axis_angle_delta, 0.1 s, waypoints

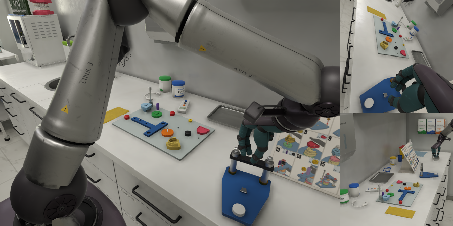R 421 -227 222, -2 0 -100, 60 80 -2, 15, tips 15 32 125, 24 62 125, 6 62 126, -10 40 66, -22 39 60. Base. Camera -3 -321 549, 68 56 -48, 63 -78 -1

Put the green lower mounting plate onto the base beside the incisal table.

position: 1.7 2.1 -1.1; rotation: -0.20 0.96 -0.20 6.2; gripper: 1.5; thumb: 0.0 0.1 0.0; index: 0.0 -0.1 0.0; middle: 0.0 0.0 0.0; ring: 0.0 0.0 0.0; little: 0.0 0.0 0.0
base: 0.0 0.0 0.0
